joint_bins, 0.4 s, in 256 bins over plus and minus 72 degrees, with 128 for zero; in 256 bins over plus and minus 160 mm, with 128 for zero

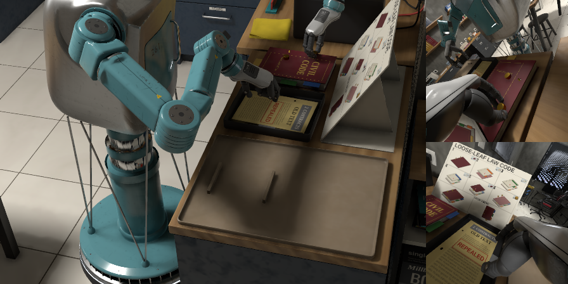R joints 76 31 -82 131 31 -89 104, 436 -21 103, 2 33 -94, 100 -6 0, 37, tips 15 11 124, 15 82 126, 6 43 74. L joints 83 46 -82 58 118 -91 -106, 516 325 47, -1 1 -100, 44 90 0, 16, tips 16 -31 124, 24 -63 125, 6 -61 126. Torso joints 254. Base. Camera 806 -1446 1143, -27 73 -63, 95 30 -5

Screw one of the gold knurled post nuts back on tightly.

128 128 128 128 128 128 128 97 128 128 128 128 128 128 128 128 128 122 158 126 175 118 189 210 27 127 125 127 128 130 127 129 130 127 129 128 128 128
